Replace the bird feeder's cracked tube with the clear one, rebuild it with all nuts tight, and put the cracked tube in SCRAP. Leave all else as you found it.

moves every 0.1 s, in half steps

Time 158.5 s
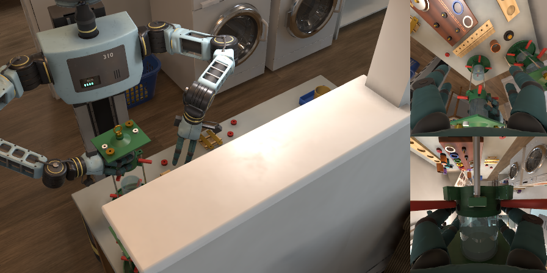C545 R431768498580525555443499582070t519457631i519543631m481539631r481461631e319728493 L480758495474597503491500400104t518560631i519440631m481440631r481560631e513719566

Ri503479498m503482498r503517498
R500500502i503479498m503482498r503517498
R499502504498500502500i503479498m503482498r503517498
Ri503479498m503482498r503517498
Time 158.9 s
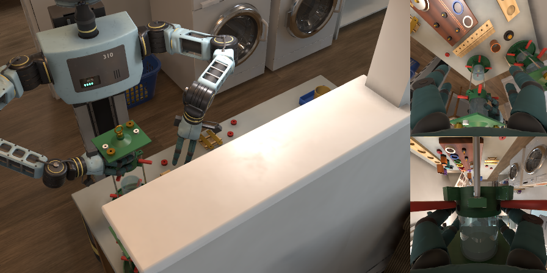C545 R431769498579526555443499582070t519457631i519543631m481539631r481461631e319728493 L480758495474597503491500400104t518560631i519440631m481440631r481560631e513719566

R498502502i503479498m503482498r503517498
R498504502i503479498m503482498r503517498
Ri503479498m503482498r503517498
Ri503479498m503482498r503517498
Ri503479498m503482498r503517498
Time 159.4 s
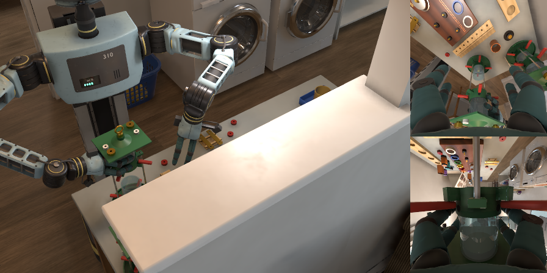C545 R431769498579526555443500582070t518458631i519543631m481539631r481461631e319728492 L480758495474597503491500400104t518560631i519440631m481440631r481560631e513719566

Ri503479498m503482498r503517498
Ri503479498m503482498r503517498
Ri503479498m503482498r503517498
Ri503479498m503482498r503517498
Ri503479498m503482498r503517498
Ri503479498m503482498r503517498
Ri503479498m503482498r503517498
Ri503479498m503482498r503517498
R498498502i503479498m503482498r503517498
R498496502i503479498m503482498r503517498
R498492502i503479498m503482498r503517498
R498490502i503479498m503482498r503517498
Ri503479498m503482498r503517498
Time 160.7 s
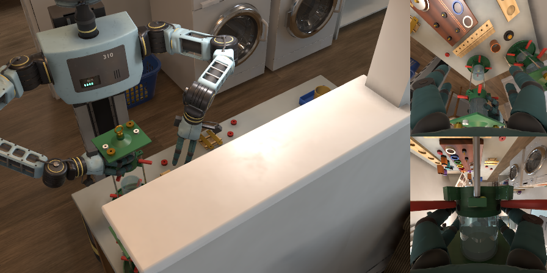C545 R431768498579526555443499582070t519457631i519543631m481539631r481461631e319728493 L480758495474597503491500400104t518560631i519440631m481440631r481560631e513719566

Ri503479498m503482498r503517498
Ri503479498m503482498r503517498
Ri503479498m503482498r503517498
Ri503479498m503482498r503517498
Ri503479498m503482498r503517498
Ri503479498m503482498r503517498
Ri503479498m503482498r503517498
Ri503479498m503482498r503517498
Ri503479498m503482498r503517498
Ri503479498m503482498r503517498
R498498502i503479498m503482498r503517498
R498500502i503479498m503482498r503517498
Ri503479498m503482498r503517498
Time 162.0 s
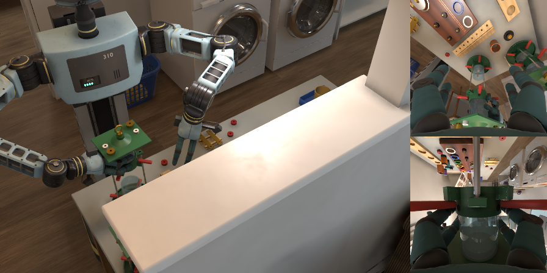C545 R431768498579526555443499582070t519457631i519543631m481539631r481461631e319728493 L480758495474597503491500400104t518560631i519440631m481440631r481560631e513719566

R498502502i503479498m503482498r503517498
R498502502i503479498m503482498r503517498
R498504502i503479498m503482498r503517498
R498504502i503479498m503482498r503517498
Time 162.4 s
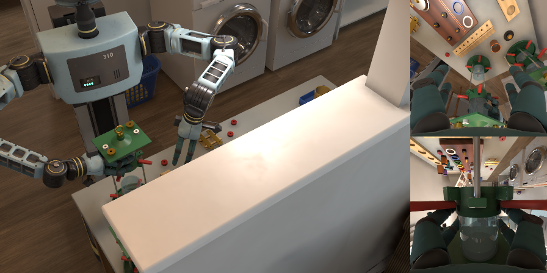C545 R431769498579526555443499582070t519458631i519543631m481539631r481461631e319728493 L480758495474597503491500400104t518560631i519440631m481440631r481560631e513719566

Ri503479498m503482498r503517498
Ri503479498m503482498r503517498
Ri503479498m503482498r503517498
Ri503479498m503482498r503517498
Ri503479498m503482498r503517498
Ri503479498m503482498r503517498
Ri503479498m503482498r503517498
Ri503479498m503482498r503517498
Ri503479498m503482498r503517498
Ri503479498m503482498r503517498
Ri503479498m503482498r503517498
R498498502i503479498m503482498r503517498
R498496502i503479498m503482498r503517498
R498492502i503479498m503482498r503517498
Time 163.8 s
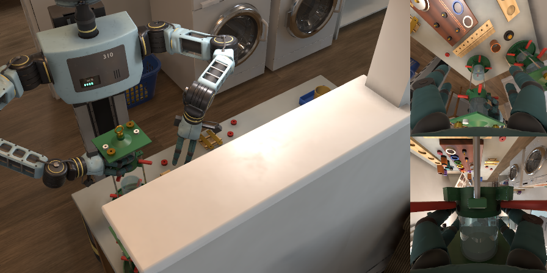C545 R431769498579526555443499582070t519458631i519543631m481539631r481461631e319728493 L480758495474597503491500400104t518560631i519440631m481440631r481560631e513719566

R498490502i503479498m503482498r503517498
Ri503479498m503482498r503517498
Ri503479498m503482498r503517498
Ri503479498m503482498r503517498
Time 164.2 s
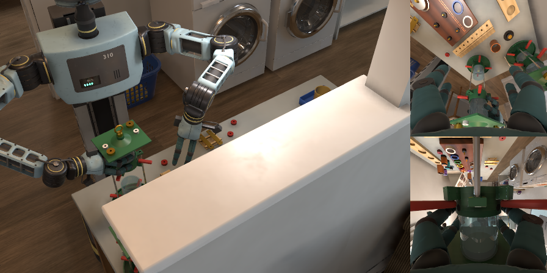C545 R431768498579526555443499582070t519457631i519543631m481539631r481461631e319728493 L480758495474597503491500400104t518560631i519440631m481440631r481560631e513719566

Ri503479498m503482498r503517498
Ri503479498m503482498r503517498
Ri503479498m503482498r503517498
Ri503479498m503482497r503517498
Ri503479498m503482497r503517498
Ri503479498m503482498r503517498
Ri503479498m503482498r503517498
R498498502i503479498m503482498r503517498
R498498502500500502500i503479498m503482498r503517498
R498500502i503479498m503482498r503517498
R496500501i503479498m503482498r503517498
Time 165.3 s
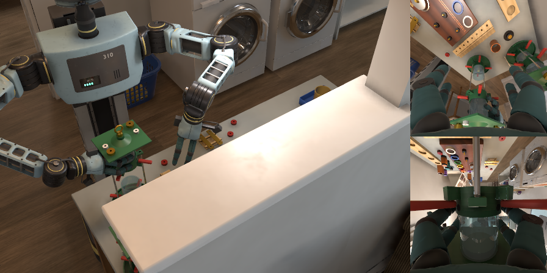C545 R431768498579527555443499582070t519457631i519543631m481539631r481461631e319728493 L480758495474597503491500400104t518560631i519440631m481440631r481560631e513719566

R496502501i503479498m503482498r503517498
R496502501i503479498m503482498r503517498
R496504501i503479498m503482498r503517498
R496504501i503479498m503482498r503517498
